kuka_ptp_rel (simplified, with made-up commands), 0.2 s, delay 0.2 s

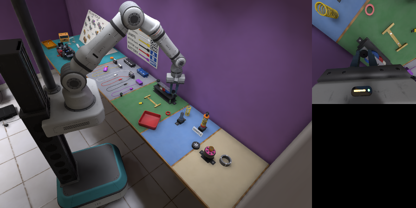R joints 2 42 97 0 41 -69, 627 -23 94, 0 0 -100, -92 40 0, 23. Torso joints 532. Base. Camera 108 -852 853, 32 66 -67, 92 -38 7

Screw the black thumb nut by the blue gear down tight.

PTP_REL {A1 0.00, A2 0.03, A3 -0.06, A4 -0.01, A5 0.05, A6 24.03}
GRIP(18.7)
